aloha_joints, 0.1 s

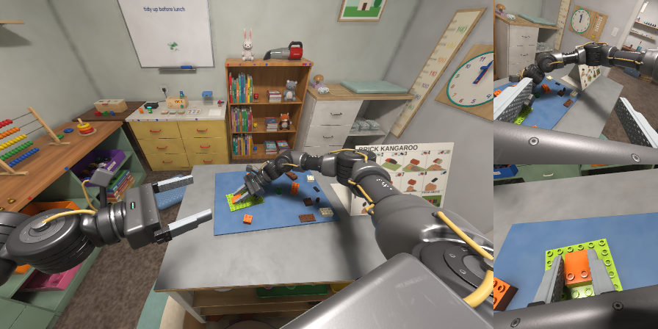R joints 69 42 -91 76 -36 33 -137, 588 -180 816, 5 82 -56, 100 -6 0, 30. L joints 61 35 -51 142 -39 -16 -82, 379 -21 1133, 14 -98 -13, -99 -15 7, 110. Torso joints 696. Base. Camera 129 -33 1408, 71 -30 -64, -39 -92 0
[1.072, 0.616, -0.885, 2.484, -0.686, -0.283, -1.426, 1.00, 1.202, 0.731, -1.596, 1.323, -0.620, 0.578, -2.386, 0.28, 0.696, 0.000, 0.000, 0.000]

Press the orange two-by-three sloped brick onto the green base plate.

[1.071, 0.616, -0.885, 2.484, -0.686, -0.284, -1.427, 1.00, 1.202, 0.731, -1.596, 1.322, -0.619, 0.577, -2.386, 0.41, 0.697, 0.000, 0.000, 0.000]
